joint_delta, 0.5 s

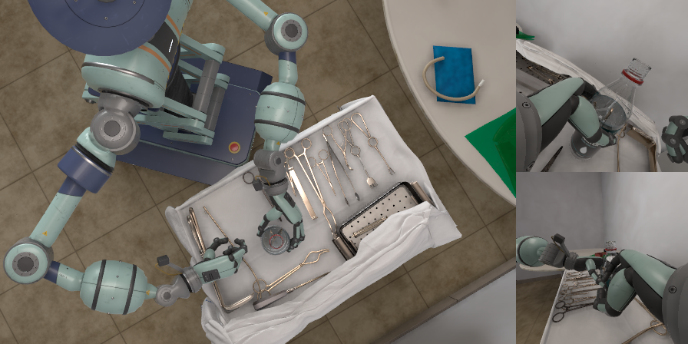R joints 84 113 -100 115 -14 40 128, 374 -405 160, 16 72 -68, 91 16 39, 7, tips 18 31 106, 18 63 108, 6 43 74, -10 40 66. L joints 75 -12 -92 75 24 -35 128, 483 -380 122, -15 -85 -51, -98 18 0, 69, tips 15 -3 124, 21 -87 125, 4 -88 125, -12 -86 121. Torso joints 320. Camera 421 -332 1525, -2 8 -100, 97 26 0

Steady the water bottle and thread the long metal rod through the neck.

R431491541531344514439499t500500501i500500500m500500499r500500500 L500500500501500500500485t500494500i500503500m500502500r500501500
